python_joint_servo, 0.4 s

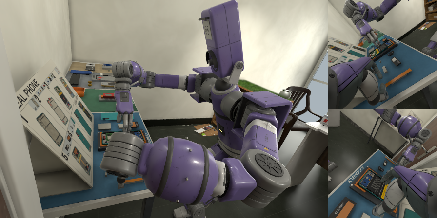R joints 115 31 -64 92 96 -84 -31, 531 -35 62, 4 -11 -99, 0 99 -11, 73, tips 15 3 124, 24 91 125, 6 91 125, -10 40 66. L joints 119 48 -78 71 120 -81 -68, 580 209 27, 0 -4 -100, 0 100 -4, 7, tips 17 -31 106, 18 -63 108, 6 -44 74, -10 -40 66. Torso joints 289. Base. Camera 643 568 442, -38 -82 -42, -93 34 17
right.servo_j([2.013, 0.536, -1.116, 1.599, 1.679, -1.465, -0.548])
right.gripper.move(0.073)
right.move_thumb(0.015, 0.003, 0.124)
right.move_index(0.024, 0.091, 0.125)
right.move_middle(0.006, 0.091, 0.125)
right.move_ring(-0.010, 0.040, 0.066)
left.servo_j([2.085, 0.835, -1.353, 1.244, 2.091, -1.417, -1.185])
left.gripper.move(0.007)
left.move_thumb(0.017, -0.031, 0.106)
left.move_index(0.018, -0.063, 0.108)
left.move_middle(0.006, -0.044, 0.074)
left.move_ring(-0.010, -0.040, 0.066)
torso.move(0.289)
base.move(0.000, 0.000, 0.000)

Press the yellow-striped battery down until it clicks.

right.servo_j([2.039, 0.540, -1.147, 1.581, 1.702, -1.496, -0.539])
right.move_ring(-0.010, 0.040, 0.065)
left.servo_j([2.084, 0.834, -1.353, 1.243, 2.091, -1.416, -1.187])
left.move_index(0.018, -0.062, 0.107)
left.move_ring(-0.010, -0.040, 0.065)
